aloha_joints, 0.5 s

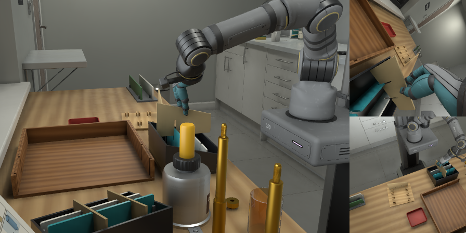R joints -56 49 -55 82 -2 81 92, 479 42 137, -20 -9 -97, 3 -100 9, 0, tips 13 32 104, 18 44 105, 4 45 105. Torso joints 537. Base. Camera 761 921 401, -27 -92 -29, -96 28 1
[-0.983, 0.860, -0.962, 1.431, -0.036, 1.422, 1.610, 0.00, 0.013, 0.032, 0.104, 0.018, 0.044, 0.105, 0.004, 0.045, 0.105, 0.537, 0.000, 0.000, 0.000]

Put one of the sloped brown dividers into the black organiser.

[-0.965, 0.926, -0.926, 1.444, -0.010, 1.363, 1.645, 0.00, 0.014, 0.042, 0.101, 0.017, 0.037, 0.102, 0.004, 0.041, 0.104, 0.537, 0.000, 0.000, 0.000]
